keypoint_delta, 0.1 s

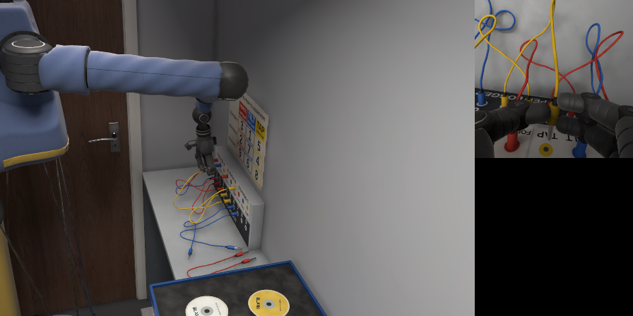R -71 977 1789, 11 99 4, -39 1 92, 5, tips 0 -15 158, 15 13 159, -15 13 160. Base. Camera 1144, 3 45 89, 100 -6 0

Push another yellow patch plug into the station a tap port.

R505508500500500506504500497t500507496i500495498m500493497 B500500500
